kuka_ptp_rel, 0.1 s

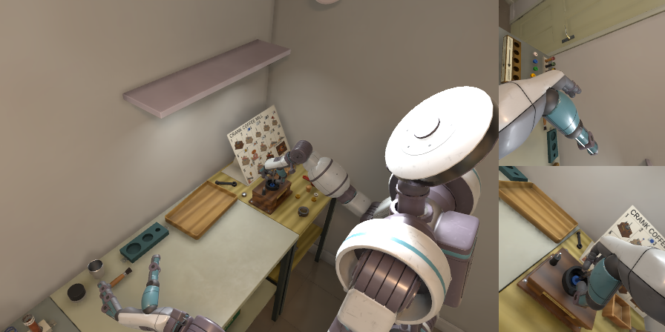R joints 28 24 -1 111 25 -85 -2, 671 -319 908, 2 -7 -100, 98 19 1, 18, tips 24 32 133, 26 85 136, 9 54 93. L joints 15 20 48 134 49 -66 97, 540 543 1251, 88 -47 11, -47 -80 36, 119, tips 21 14 152, 30 -130 154, 6 -130 154. Torso joints 530. Base. Camera 38 754 2001, 46 -63 -63, -79 -62 4

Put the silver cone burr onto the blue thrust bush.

R: PTP_REL {A1 -0.43, A2 -0.12, A3 1.02, A4 0.98, A5 -0.29, A6 0.65, A7 0.81}
R: GRIP(17.5)
